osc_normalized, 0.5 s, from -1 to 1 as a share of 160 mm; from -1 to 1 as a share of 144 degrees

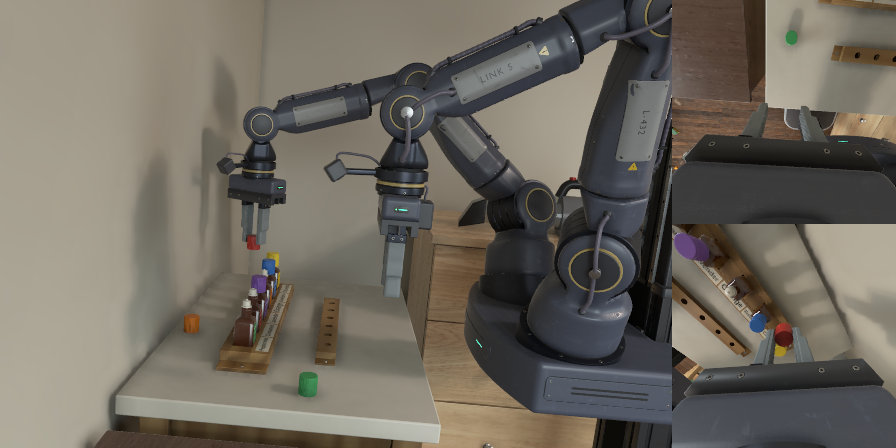R 606 -125 134, 0 0 -100, 86 -51 0, 24. L 362 279 172, 0 0 -100, -1 -100 0, 46. Base. Camera 434 1077 383, 1 -99 -17, -100 -2 8

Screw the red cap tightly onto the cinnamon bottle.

[-0.112, 0.708, -0.002, 0.001, -0.002, 0.439, 0.73, 0.000, 0.002, -0.001, 0.000, 0.000, 0.000, 0.16, 0.000, 0.000, 0.000]
